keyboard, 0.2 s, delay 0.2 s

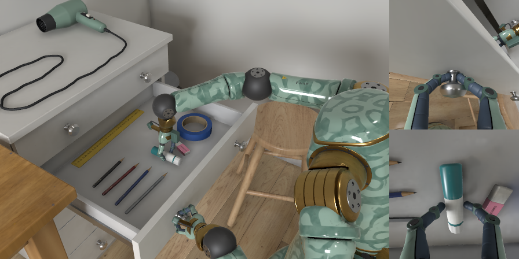R -67 725 759, 0 100 0, 54 0 84, 25, tips 0 -18 96, 0 18 97. L -23 711 532, -48 47 74, 45 -59 67, 6, tips 0 9 94, 0 -8 94. Camera 1263, 1 64 77, 100 -2 0

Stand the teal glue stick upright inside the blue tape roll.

R> a1 r24 w16 i2 q1 j4 z20 L> x6
